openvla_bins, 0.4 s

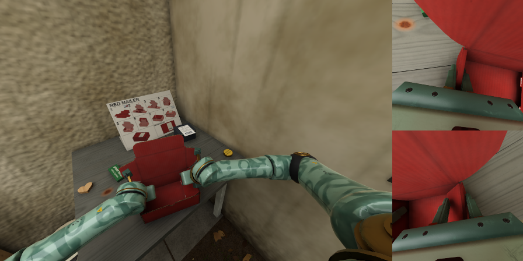R -33 209 588, -33 39 86, 91 -14 40, 38. L -219 270 542, -20 40 89, 94 -19 29, 9. Base. Head -26 34. Camera 557, 0 -83 -56

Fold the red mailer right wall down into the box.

132 140 136 134 151 122 61 128 128 128 128 128 128 0 128 128 128 128 128
